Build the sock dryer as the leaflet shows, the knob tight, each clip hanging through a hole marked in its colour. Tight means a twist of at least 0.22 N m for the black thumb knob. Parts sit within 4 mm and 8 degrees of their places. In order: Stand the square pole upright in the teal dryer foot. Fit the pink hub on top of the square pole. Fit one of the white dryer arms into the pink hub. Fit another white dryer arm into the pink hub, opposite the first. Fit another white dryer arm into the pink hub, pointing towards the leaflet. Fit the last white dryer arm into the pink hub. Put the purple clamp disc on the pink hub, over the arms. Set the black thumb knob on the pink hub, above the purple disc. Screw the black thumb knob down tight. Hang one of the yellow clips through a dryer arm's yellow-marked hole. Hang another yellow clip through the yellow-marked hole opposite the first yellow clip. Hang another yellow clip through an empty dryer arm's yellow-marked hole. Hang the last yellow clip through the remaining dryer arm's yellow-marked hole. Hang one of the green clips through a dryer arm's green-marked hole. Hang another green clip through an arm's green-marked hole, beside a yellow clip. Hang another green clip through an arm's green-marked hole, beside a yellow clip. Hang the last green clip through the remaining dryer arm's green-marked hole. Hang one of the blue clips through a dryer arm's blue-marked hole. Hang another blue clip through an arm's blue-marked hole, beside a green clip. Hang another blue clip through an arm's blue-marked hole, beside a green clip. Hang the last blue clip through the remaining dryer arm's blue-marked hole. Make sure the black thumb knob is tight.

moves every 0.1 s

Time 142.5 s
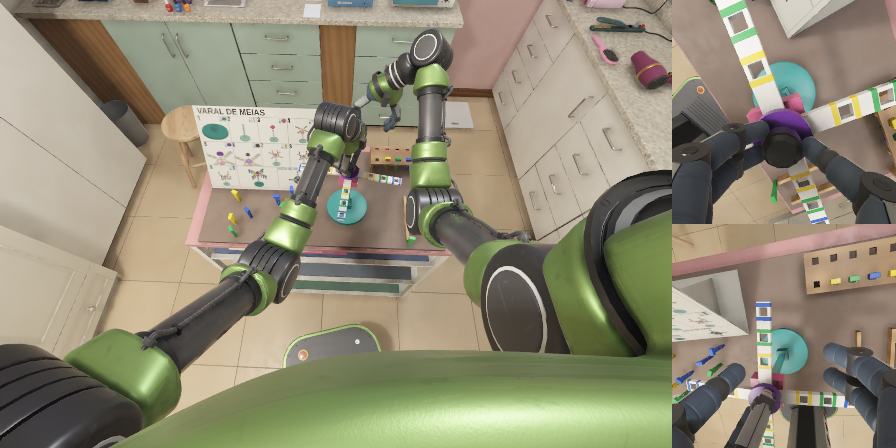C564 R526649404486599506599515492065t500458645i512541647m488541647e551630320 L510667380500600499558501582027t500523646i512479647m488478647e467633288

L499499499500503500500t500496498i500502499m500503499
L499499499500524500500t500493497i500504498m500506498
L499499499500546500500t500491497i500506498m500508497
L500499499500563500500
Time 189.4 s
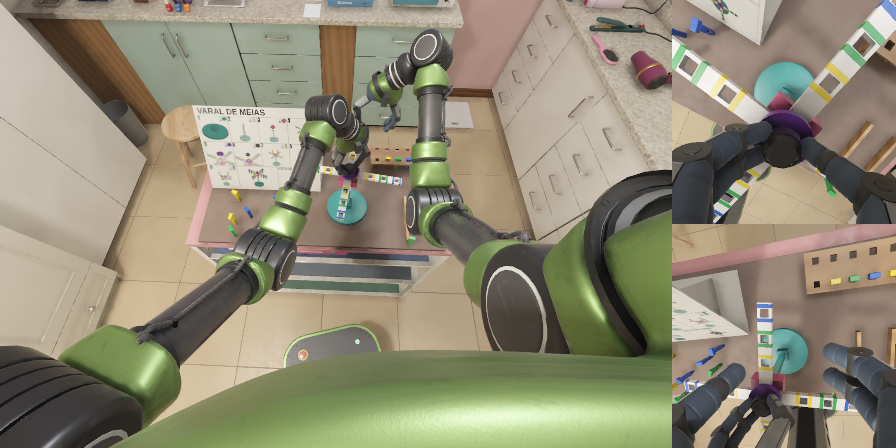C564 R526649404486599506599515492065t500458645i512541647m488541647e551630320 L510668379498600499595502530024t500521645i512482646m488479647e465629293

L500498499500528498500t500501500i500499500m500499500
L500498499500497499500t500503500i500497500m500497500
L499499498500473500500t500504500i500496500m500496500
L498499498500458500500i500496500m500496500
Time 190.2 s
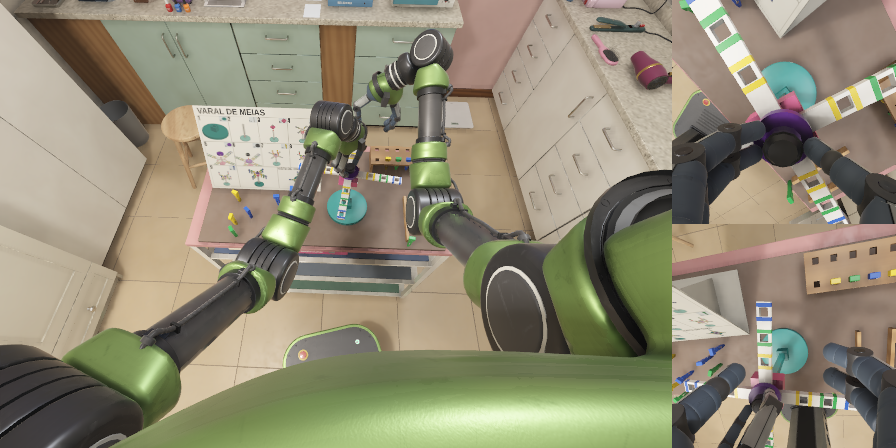C564 R526649404486599506599515492065t500458645i512541647m488541647e551630320 L510668380500600499570501572033t500525645i512476646m488475647e466632289

L499499499501480500500t500496500m500506500
L499499499501494500500t500495500i500504500m500505500
L499499499501504500500t500498499i500501499m500501499
L500499498500524500500t500494498i500503499m500503498
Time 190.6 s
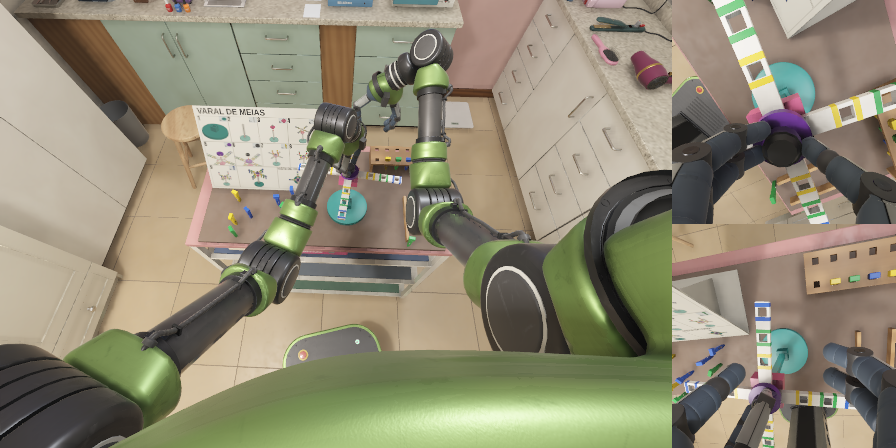C564 R526649404486599506599515492065t500458645i512541647m488541647e551630320 L510668380500600500559500581026t500522646i512480646m488478647e466633288

L500499498500546500500t500492497i500505498m500506498
L500499499500563500500t500495498i500503499m500504499
L500499499500568499500t500496499
L501498499500552499500t500499500i500501500m500501500
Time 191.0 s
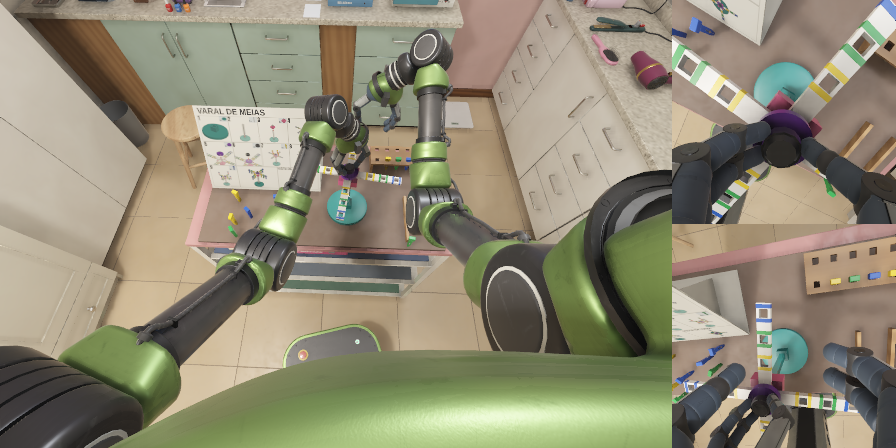C564 R526649404486599506599515492065t500458645i512541647m488541647e551630320 L510668379499600500595502530025t500521645i512480646m488478646e465629293

L501498499500529498500t500501500i500499500m500499500
L500498499500497499500t500502500i500497500m500498500
L499499499500473500500t500503500i500497500m500497500
L498499498500457500500
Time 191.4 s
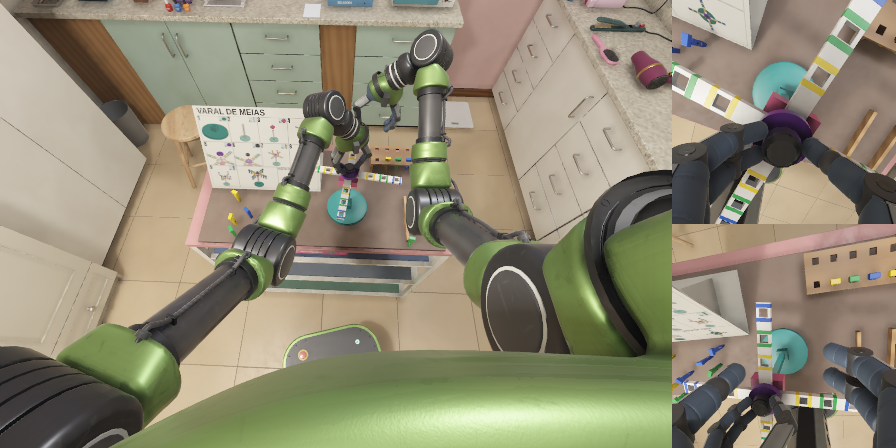C564 R526649404486599506599515492065t500458645i512541647m488541647e551631319 L510668379499600499595501531030t500524645i512478646m488476646e465628294

L498499498501451500500t500502500i500497500m500499500
L498499498501449500500
L499499499501451500500t500497500i500504500m500504500
L500498499501465500500t500496500i500504500m500505500
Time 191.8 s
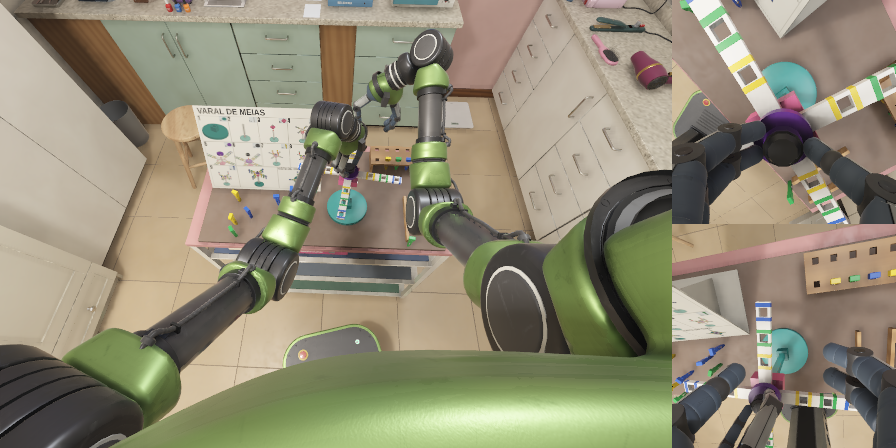C564 R526649404486599506599515492065t500458645i512541647m488541647e551630320 L510668380499600499565501576030t500524645i512477646m488477646e466632289

L499499499i500504500
Lt500501500i500504500m500505500
L499499499500503500500t500498499i500501499m500502499
L500499498500524500500t500494498i500503499m500504498
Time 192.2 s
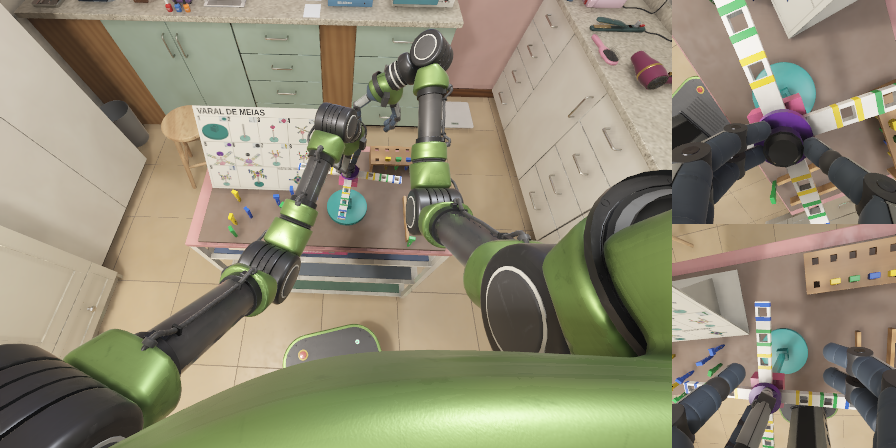C564 R526649404486599506599515492065t500458645i512541647m488541647e551630320 L510668380499600500557501582027t500524645i512481646m488479647e467633288

L500499499500546500500t500490497i500504498m500505498
L500499499500563499500i500505499
L500499499500568499500t500494499i500504499m500504499
L501498499500552498500t500499500i500501500m500502500
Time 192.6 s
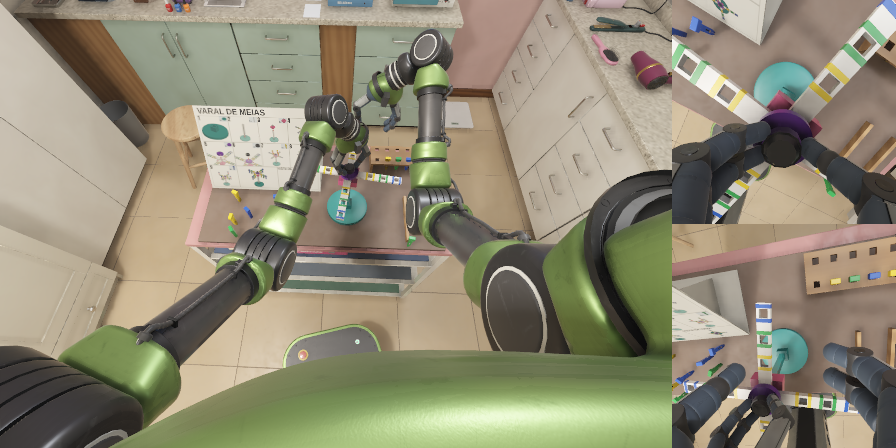C564 R526649404486599506599515492065t500458645i512541647m488541647e551630320 L510668379498600499592502539025t500522645i512480646m488479646e465629293

L500498499500529498500t500502500i500499500m500499500
L500499499500497499500t500503500i500498500m500498500
L499499499500473500500t500503500i500497500m500498500
L499499498500457500500i500498500m500498500
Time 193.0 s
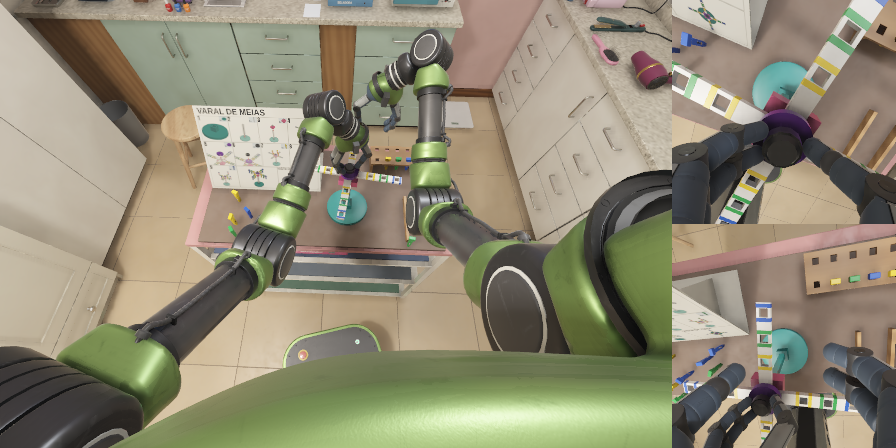C564 R526649404486599506599515492065t500458645i512541647m488541647e551630319 L510668379499600499595501531030t500525645i512478646m488477647e465628294

L498498498501451500500t500501500i500497500
L498499498501449500500m500498500
L498499499501451500500t500497500i500504500m500504500
L500499499501465500500t500496500i500504500m500505500
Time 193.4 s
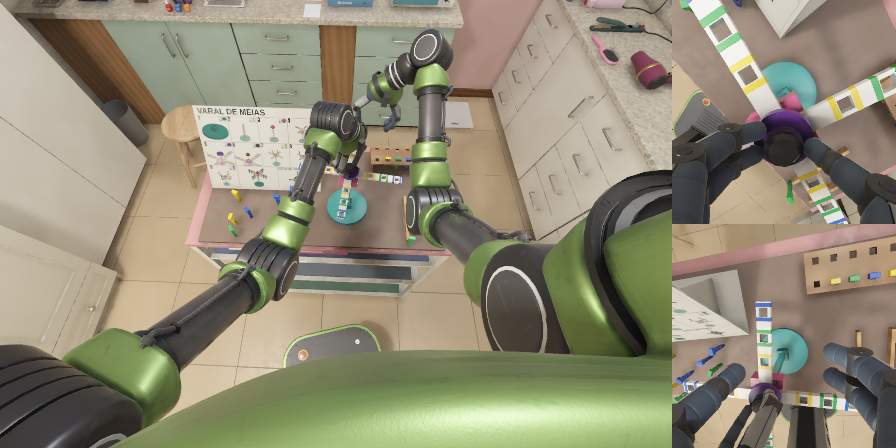C564 R526649404486599506599515492065t500458645i512541647m488541647e551630320 L510668380500600499565501576030t500525645i512478646m488477647e466632289

hold
L500499499501494500500t500501500i500501500m500502500
L499499499500503500500t500498499i500501499m500502499
L499499499500524500500t500494498i500504499m500505498
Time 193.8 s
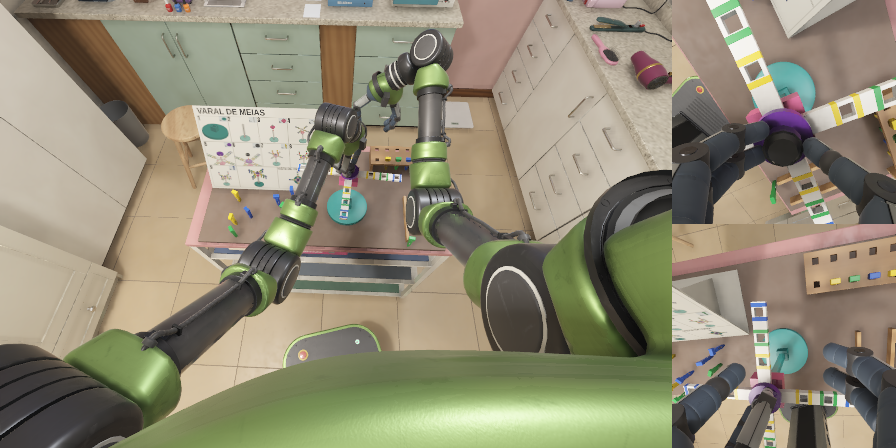C564 R526649404486599506599515492065t500458645i512541647m488541647e551630320 L510668380500600499559501581028t500524645i512479646m488479647e467633288

L499499498500546500500t500491498i500505499m500506498
L500499499500563500500t500492498
L501499499500568499500i500506498
L501498499500551498500i500507498
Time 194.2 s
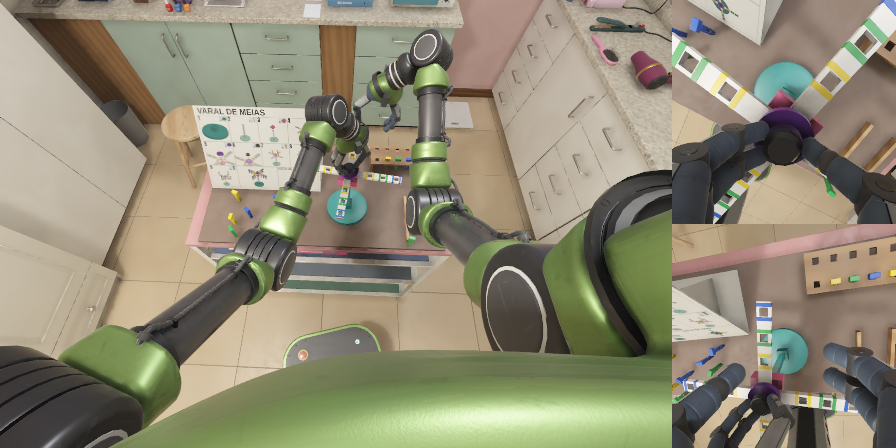C564 R526649404486599506599515492065t500458645i512541647m488541647e551630320 L510668379498600499595502531025t500522645i512479646m488480646e465629293

L501498499500530498500t500493498m500505499
L500498499
hold
hold
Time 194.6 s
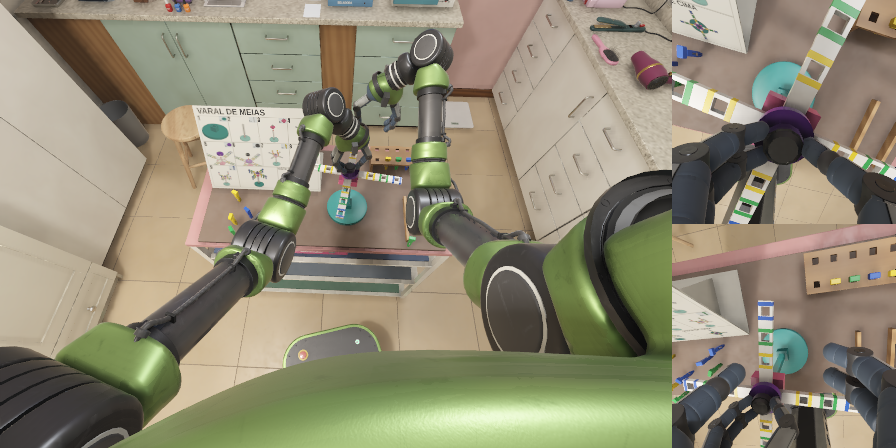C564 R526649404486599506599515492065t500458645i512541647m488541647e551630319 L510668379500600499599500514025t500522645i512479646m488481646e465626296

hold
Lt500496499i500504499m500502499
L499499499500499500500t500499500i500501500m500500499
L499499500t500502500i500498500m500498500
L498499500500495500500t500503500i500497500m500497500
L498499500500478500500t500504500i500496500m500496500
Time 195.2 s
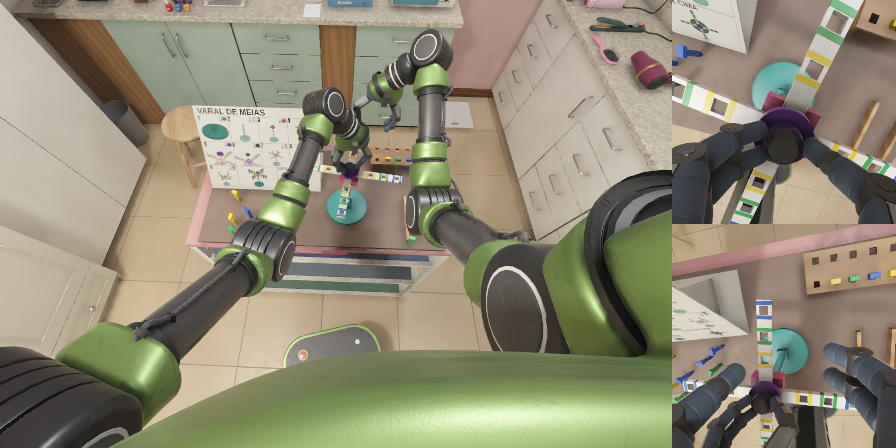C564 R526649404486599506599515492065t500458645i512541647m488541647e551630320 L510668380500600499599500515028t500524645i512478647m488479646e465626296

L498499500500457500500t500507500i500493500m500491500
L498499499501441500500t500505500
L499499498501438500500t500504500
L499498498502453500500
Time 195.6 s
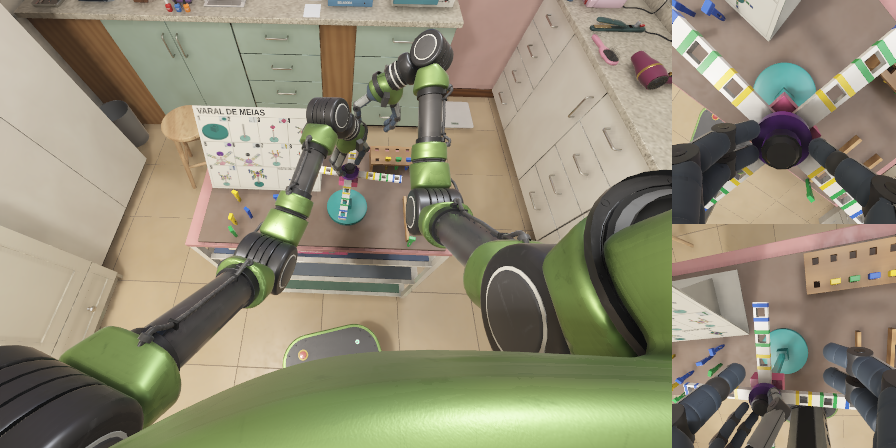C564 R526649404486599506599515492065t500458645i512541647m488541647e551630319 L510668380499600499583501556041t500530645i512472647m488472646e466631290

hold
L499499499501489500500
hold
hold
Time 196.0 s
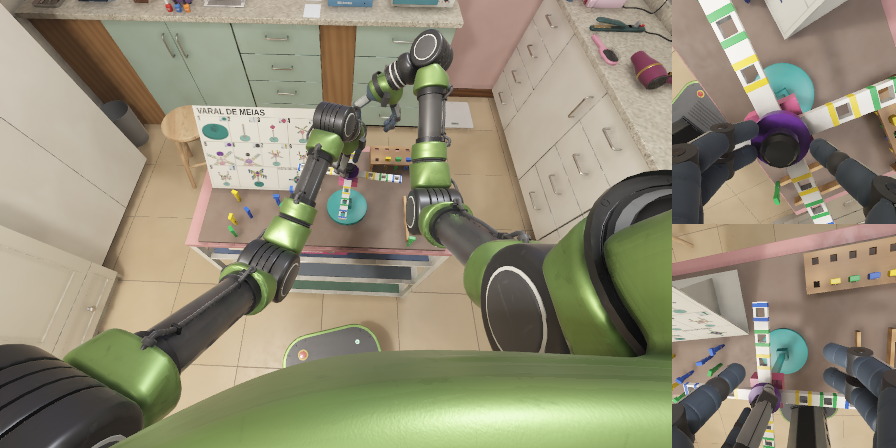C564 R526649404486599506599515492065t500458645i512541647m488541647e551630320 L509668380500600500561500580043t500531645i512470647m488470646e466633288

hold
L500500497500501500500t500496500i500505500m500504500
L500500496500502500500
Li500505500
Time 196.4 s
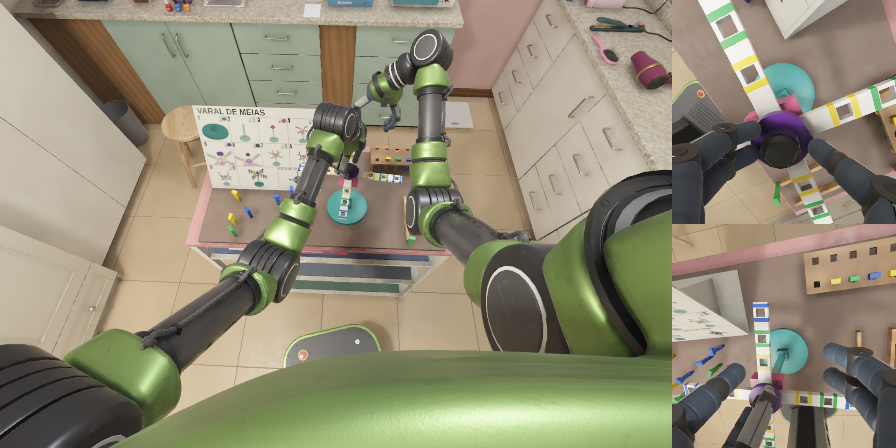C564 R526649404486599506599515492065t500458645i512541647m488541647e551630320 L510668380500600500561500579038t500528645i512473647m488473646e466633288

L499500498500502500500t500496500i500505500m500504500
L499499499500502500500t500496500i500505500m500504500
L499499499500502500500i500505500
L499499499500502500500t500496500i500505500m500504500
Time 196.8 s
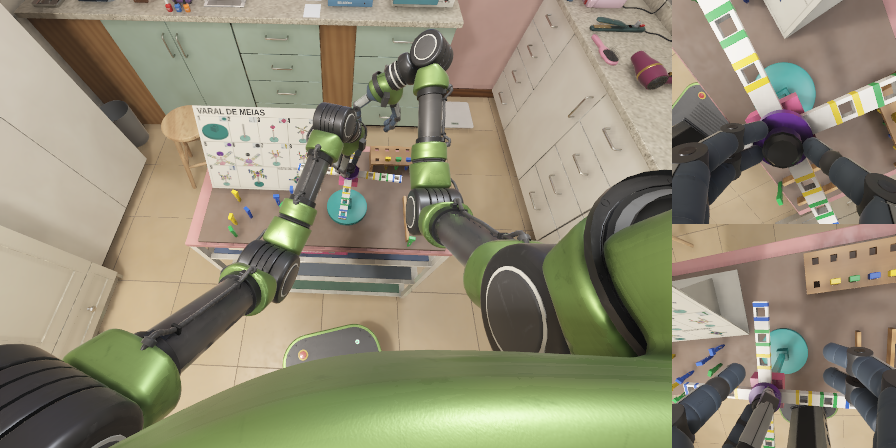C564 R526649404486599506599515492065t500458645i512541647m488541647e551630320 L510668380499600500563501578029t500524645i512479647m488477646e466633288

L499499498500502500500t500496500i500505500m500504500
L499499498500503500500t500501500i500505500m500499500
L499499498500503500500t500497499i500503499m500503499
L499499499500507500500t500486495i500510496m500510497
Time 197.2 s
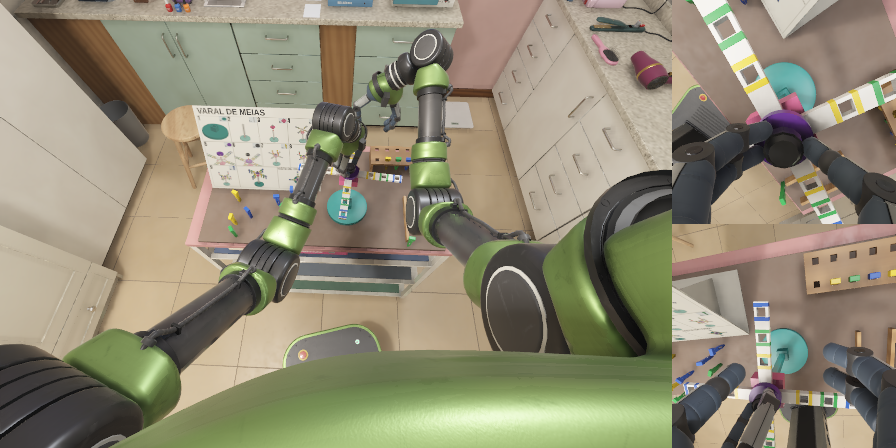C564 R526649404486599506599515492065t500458645i512541647m488541647e551630320 L510668380499600500565501576027t500524645i512482647m488477646e466633288

L499499499500511500500t500477490i500516493m500517494
L500499499500515499500t500482493i500512495m500513496
L500499499500517499500i500513496m500514496
L500498499500517499500i500513495
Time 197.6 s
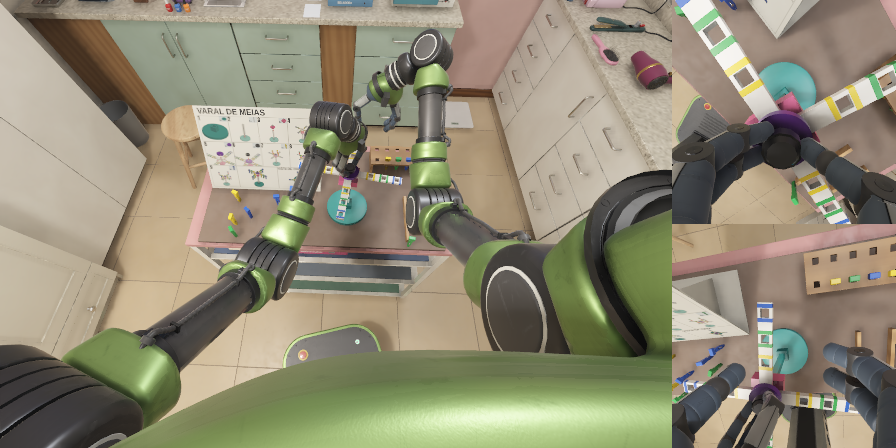C564 R526649404486599506599515492065t500458645i512541647m488541647e551630320 L510668380499600499575501566022t500520644i512483646m488478646e466632289

L499498499500517500500t500482493i500515494m500517495
L500498498500517500500t500479492i500517494m500519494
L500498498501518500500t500477490i500518493m500520493
L500498498501518499500
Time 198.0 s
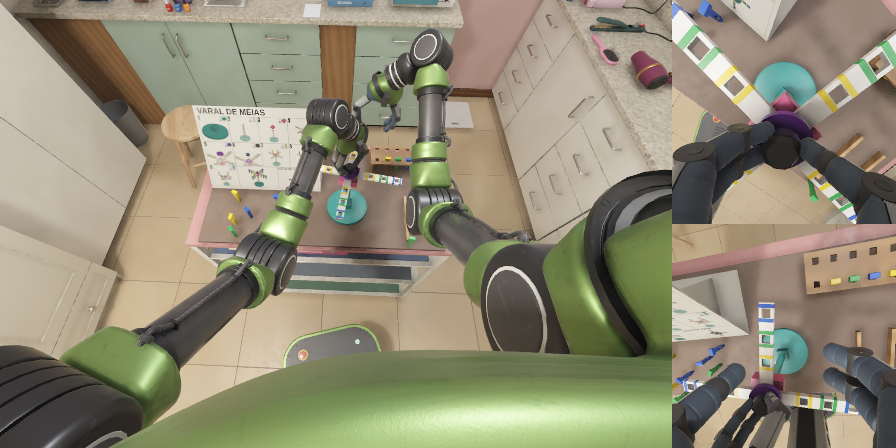C564 R526649404486599506599515492065t500458645i512541647m488541647e551630319 L510668380499600499586501551022t500520644i512484646m488479646e465631291

L500499499500518499500
L499499499500517499500
L499499499500517500500
L499498498500517500500
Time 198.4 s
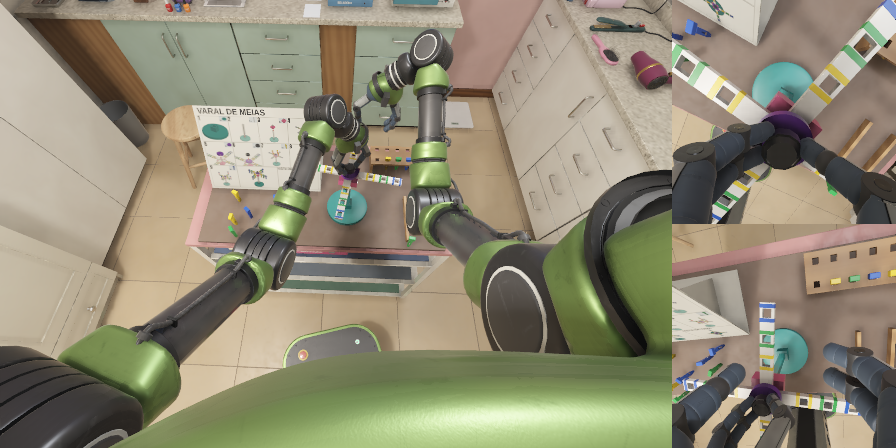C564 R526649404486599506599515492065t500458645i512541647m488541647e551630320 L510668380499600500593501536021t500520644i512484646m488479646e465629293

L500498498500518500500
L500498498500518499500
L500498498500517499500
L499498498500512499500
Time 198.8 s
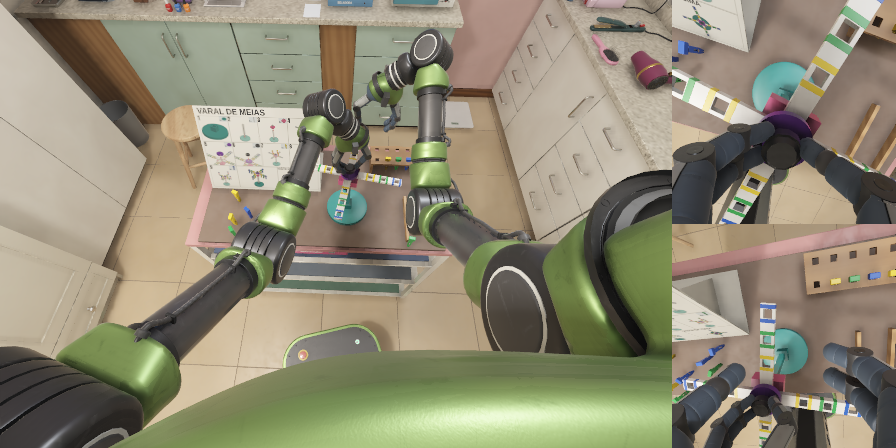C564 R526649404486599506599515492065t500458645i512541647m488541647e551630319 L510668380499600500598501518021t500520644i512484646m488479646e465627296

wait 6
L499498498
Lm500521492
hold
hold
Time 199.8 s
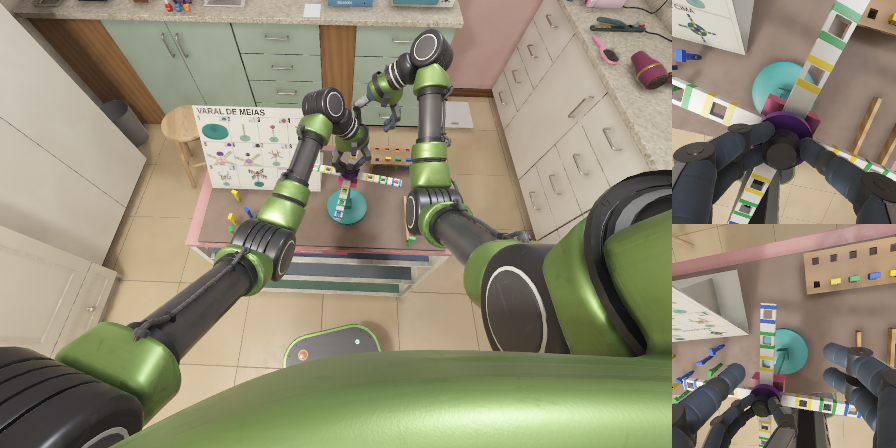C564 R526649404486599506599515492065t500458645i512541647m488541647e551631319 L510668379500600499599500511021t500520644i512484646m488479646e465626296

L499498498500494500500
L499498498500486500500
L499498498500479500500
L499498498501477500500t500483494i500513495m500516495
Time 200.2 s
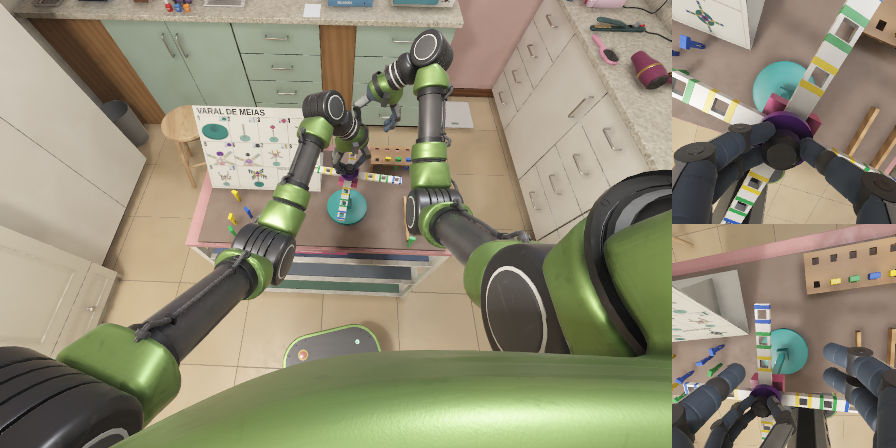C564 R526649404486599506599515492065t500458645i512541647m488541647e551630319 L510668379499600499597501526021t500520644i512484646m488479646e465627295

L499498499501482500500t500494498i500504498m500506498
L499498499501489500500t500501500i500499500m500499500
L499498499500494500500t500502500i500498500m500498500
Lt500503500i500497500m500497500
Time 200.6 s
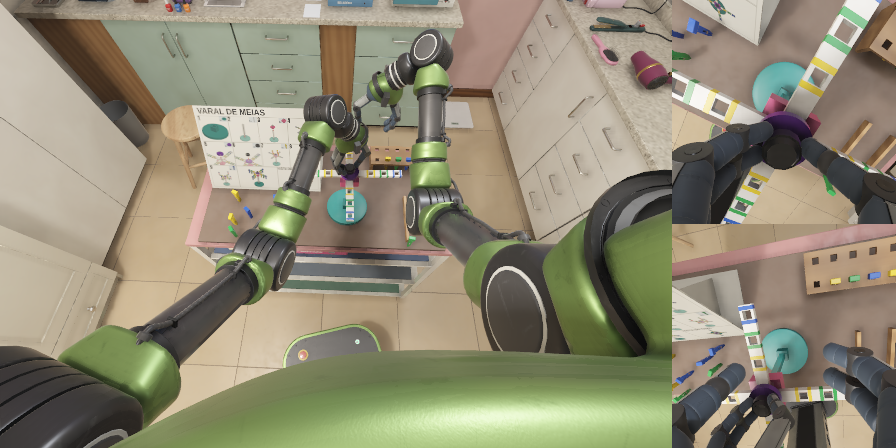C564 R526649404486599506599515492065t500458645i512541647m488541647e551630320 L510668380499600500592501538026t500522644i512482646m488476646e465629293

L499499498500498500500t500504500i500496500m500496500
L499499498500498500500t500508500i500488500m500493500
L499499497500498500500t500507501m500495500
L499498497500496500500i500492500
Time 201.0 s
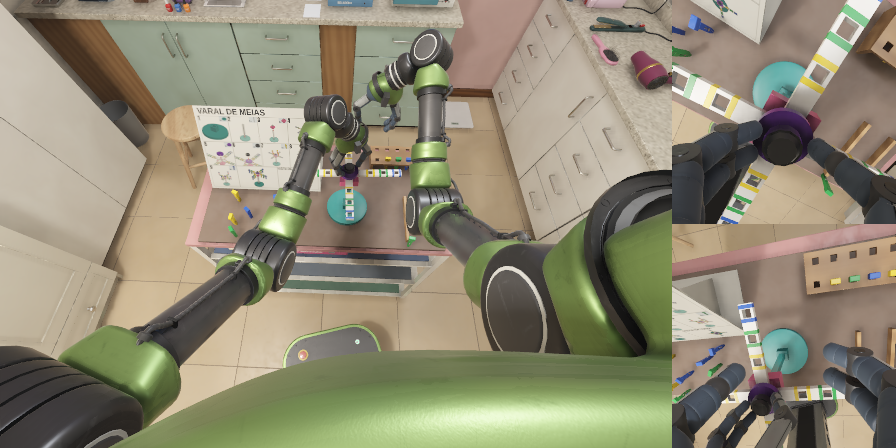C564 R526649404486599506599515492065t500458645i512541647m488541647e551630320 L510668379499600499591501540041t500529645i512472646m488470647e465630293

L499498497500485500500
L499499498501472500500
L499499498501462500500
L499499498501460500500
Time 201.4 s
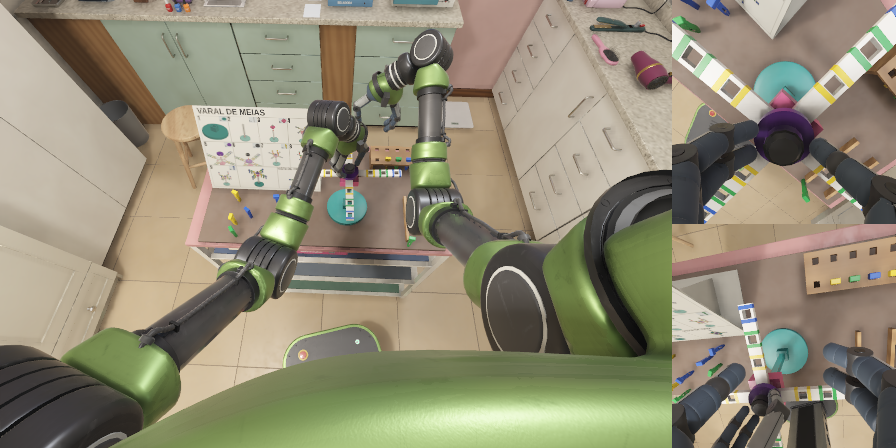C564 R526649404486599506599515492065t500458645i512541647m488541647e551630320 L510668379499600499576501565043t500530645i512470646m488470647e465632290

L499498499501470500500
L499499499
hold
hold
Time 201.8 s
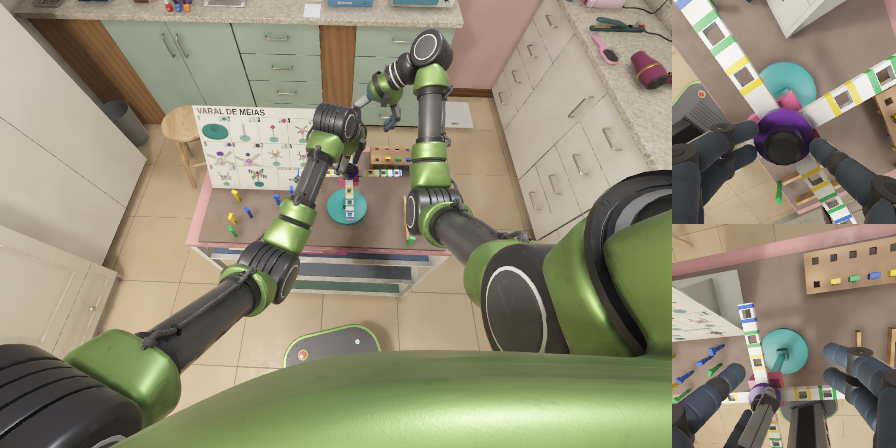C564 R526649404486599506599515492065t500458645i512541647m488541647e551630320 L509668379499600500561501579043t500530645i512470646m488470647e466633288

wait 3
Lt500496500i500504500m500504500
L498500499500501500500m500505500
L498500499500502500500t500495500i500504500
Lt500496500i500504500m500505500
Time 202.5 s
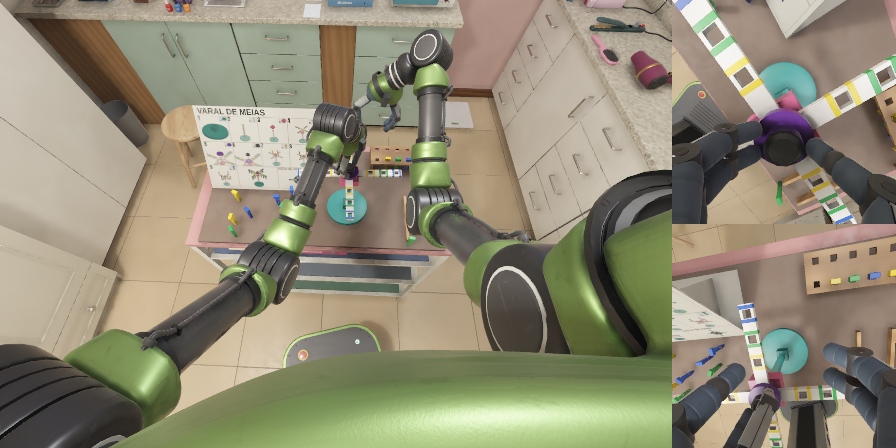C564 R526649404486599506599515492065t500458645i512541647m488541647e551630320 L509668379499600500562501579036t500527645i512474646m488474647e466633288

L499499499500502500500t500496500i500504500m500505500
L499499499500502500500t500496500i500504500m500505500
L500499499500503500500t500496500i500504500m500505500
Lt500501500i500504500m500501500
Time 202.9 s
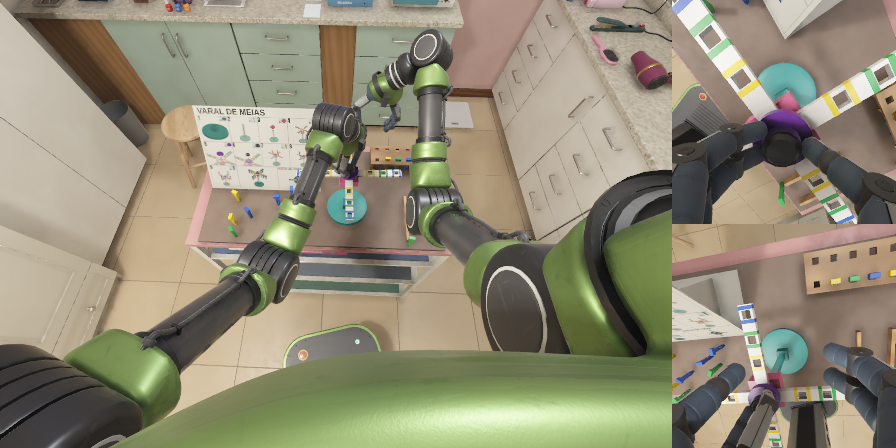C564 R526649404486599506599515492065t500458645i512541647m488541647e551630320 L509668379499600500564501577028t500523645i512478646m488478647e466633288

L500499498500503499500t500501500i500504500
L500499498500503499500i500504500
L500499498500507500500i500501500m500499500
L500499499500511500500t500490497i500505498m500507498
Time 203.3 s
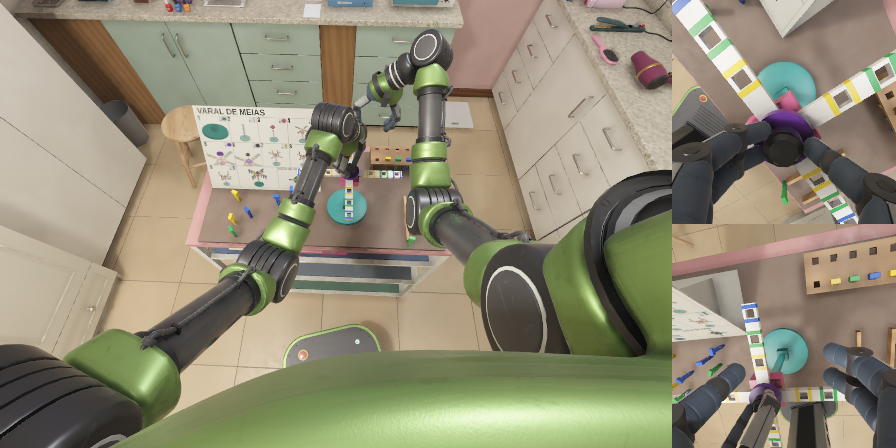C564 R526649404486599506599515492065t500458645i512541647m488541647e551630320 L510668379500600500567500575028t500525646i512481647m488478647e466633288

L500499499500515500500t500484494i500510496m500512496
L499499499500516500500t500487496i500508497m500510497
L499499499500517500500t500487496i500510497m500512497
L499499499500517500500t500485495i500512496m500514496
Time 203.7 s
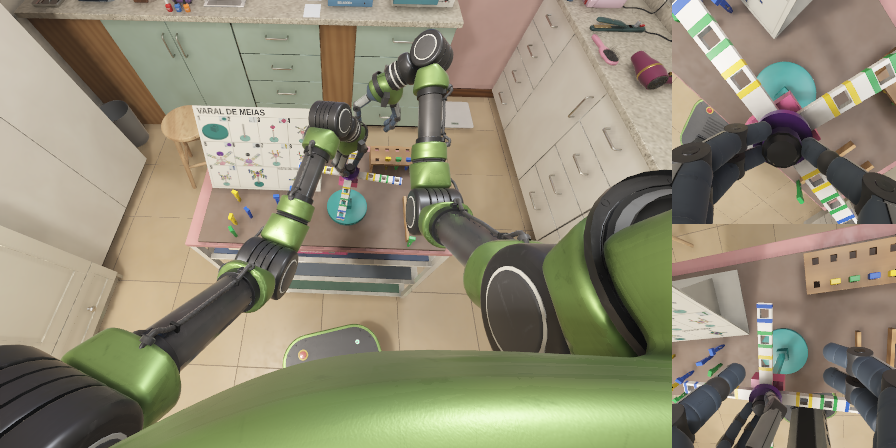C564 R526649404486599506599515492065t500458645i512541647m488541647e551630320 L510668379499600500578501563024t500522645i512481646m488479646e465632290

L500499498500517499500t500482493i500514495m500516495
L500499498500517499500t500479492i500516494m500517494
L500499498500517499500t500477490i500518493m500519493
L500499499500517500500t500476489i500519492m500520492
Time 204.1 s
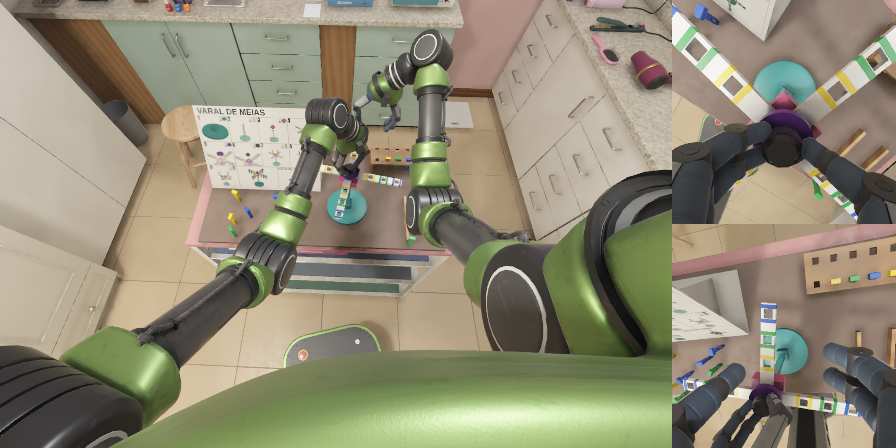C564 R526649404486599506599515492065t500458645i512541647m488541647e551630320 L510668379500600499587501549024t500522645i512481646m488480646e465630292

L500499499500514500500
L499499499500511500500t500477490i500520492
L499498498500508499500
L499498498500507499500
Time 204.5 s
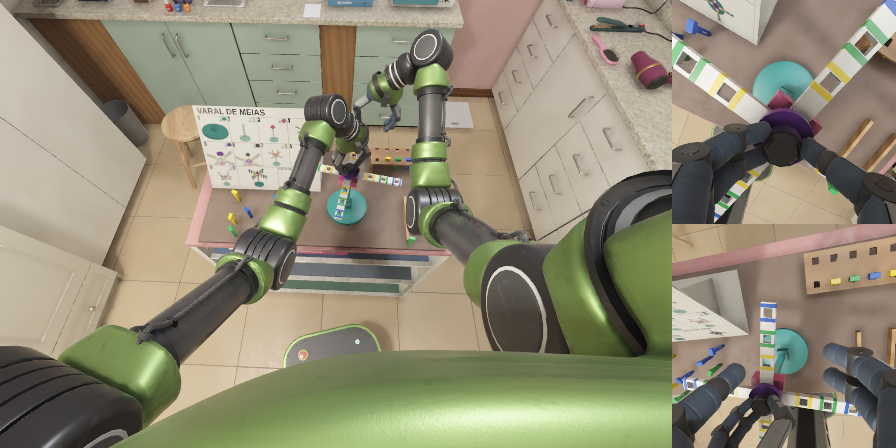C564 R526649404486599506599515492065t500458645i512541647m488541647e551630320 L510668379499600499594501535022t500521644i512481646m488481646e465629293

L499498498501506499500
L499498499501507500500
L500499499500510500500
L500498499500513500500
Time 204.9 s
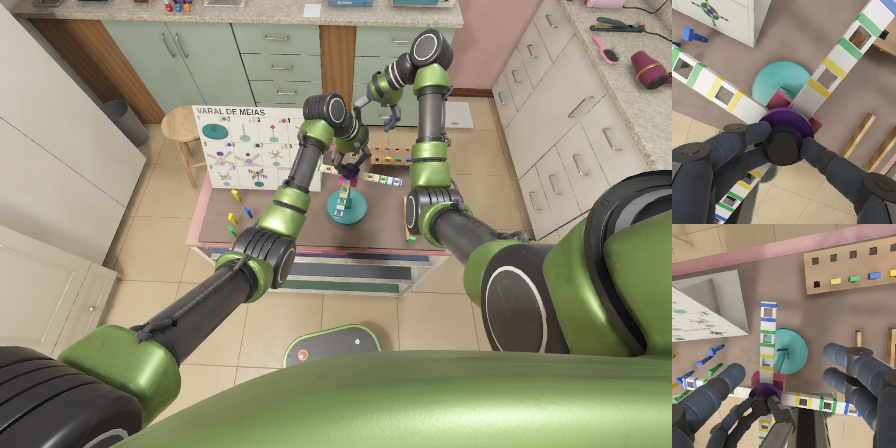C564 R526649404486599506599515492065t500458645i512541647m488541647e551630320 L510668379500600500596501528022t500521644i512481646m488482646e465628294

L500499499500516500500
L500499498500516500500
L499499498500513500500
Li500521492m500517494
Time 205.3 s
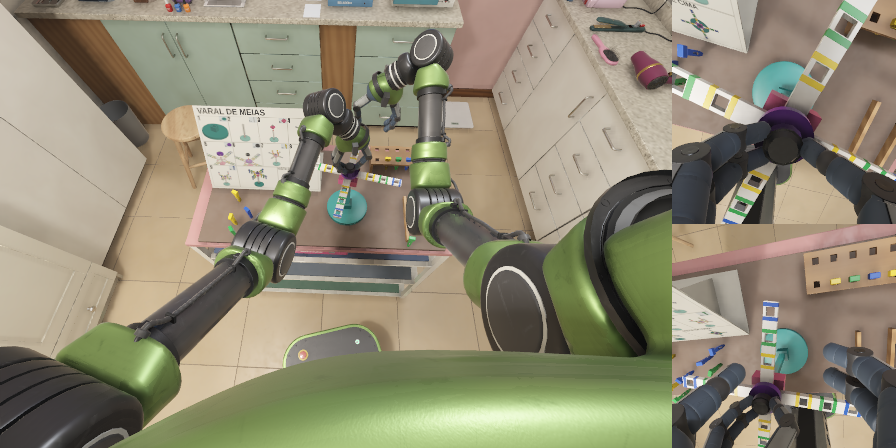C564 R526649404486599506599515492065t500458645i512541647m488541647e551630320 L510668379499600500599501513022t500521644i512481646m488482646e465626296

hold
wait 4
L500499499
hold
hold
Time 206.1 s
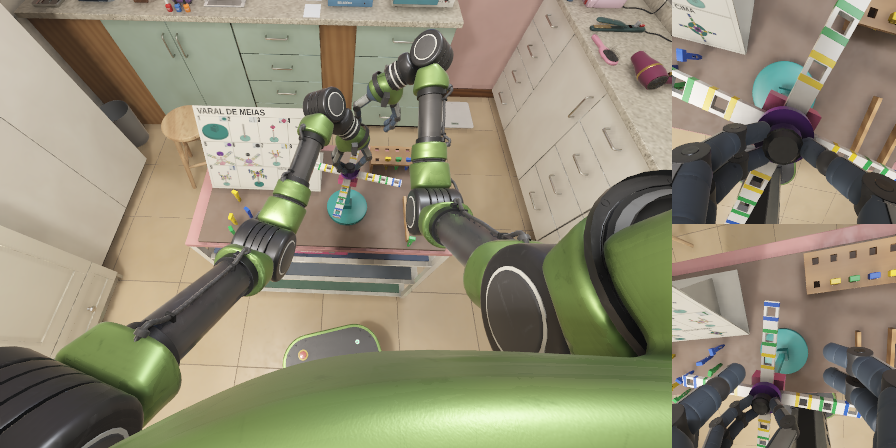C564 R526649404486599506599515492065t500458645i512541647m488541647e551630320 L510668379499600500599501511022t500521644i512480646m488483646e465626296

L499499499500493499500
L499499499500485499500
L499499499500479499500
L499499498501478500500t500483494i500517494m500513495
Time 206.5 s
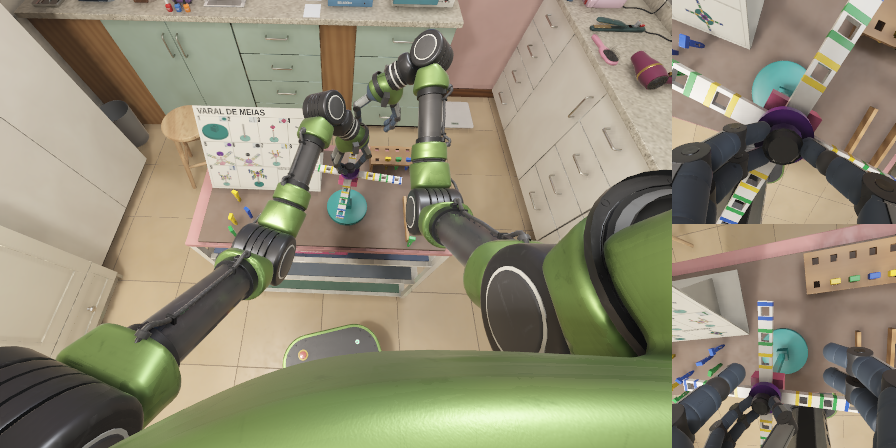C564 R526649404486599506599515492065t500458645i512541647m488541647e551630320 L510668379500600499597500526022t500521644i512480646m488482646e465628295

L499499499501483500500t500494498i500506498m500504498
L499500498501489500500t500501500i500499500m500499500
L499500499500494500500t500502500i500498500m500498500
Lt500503500i500497500m500497500
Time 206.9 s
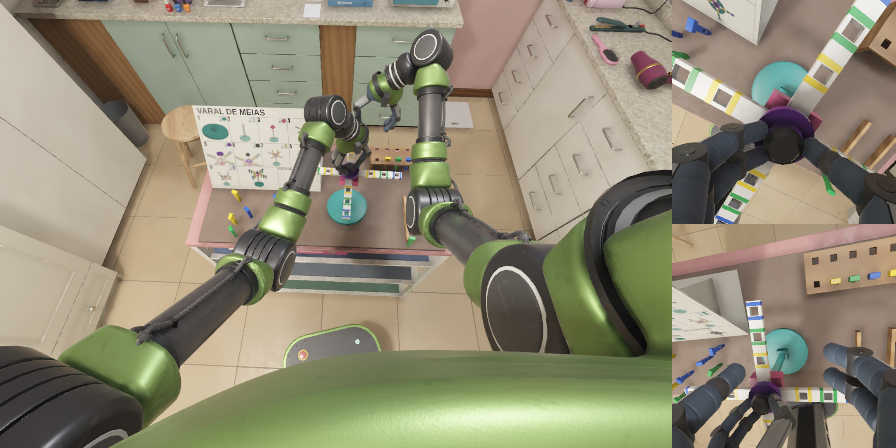C564 R526649404486599506599515492065t500458645i512541647m488541647e551630320 L510668380500600500592500538027t500523644i512478646m488480646e465629293

L499500499500497500500t500504500i500496500m500496500
L499499499t500508500i500492500m500489500
L499499500500498500500t500506501m500491500
L499499501500496500500
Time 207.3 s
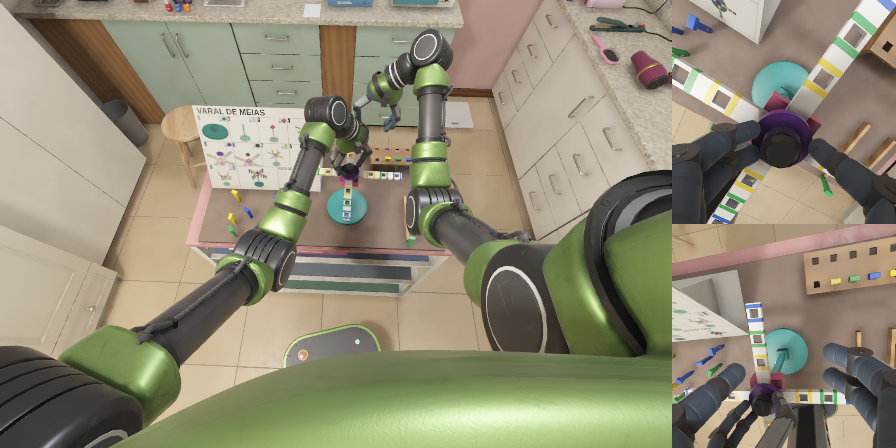C564 R526649404486599506599515492065t500458645i512541647m488541647e551630320 L510668380500600500591501540042t500530645i512471646m488472646e465630292

L499499501500485500500i500498500
L498499500500472500500
L498499499501462500500
L499499498501460500500
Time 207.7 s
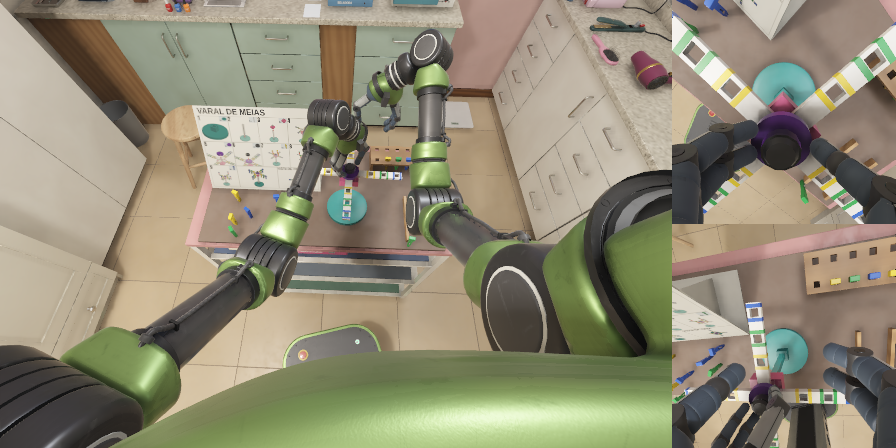C564 R526649404486599506599515492065t500458645i512541647m488541647e551630319 L510669380500600499576501565043t500531645i512470646m488470646e465631291

L500498498501470500500
hold
L499499499
hold
